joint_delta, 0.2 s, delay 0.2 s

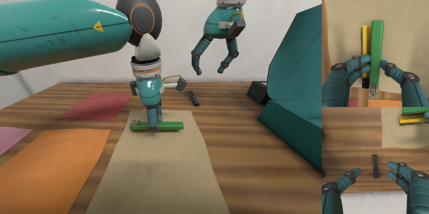R joints 88 51 -70 88 82 -84 -34, 554 -154 973, 20 0 -98, -1 100 0, 55, tips 0 -40 145, 12 32 146, -12 32 146. L joints 66 29 -59 98 -119 93 -106, 435 16 847, 8 -8 -99, -100 -1 -8, 17, tips 0 17 146, 12 -17 146, -12 -17 146. Torso joints 482. Base. Head 0 33. Camera 197 0 1058, 84 0 -55, 0 -100 0

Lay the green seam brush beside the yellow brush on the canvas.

R489483495465484521481486t500512499i500492499m500492499 L496500497499497496499485t500487496i500510496m500510496 B500500500 E500500
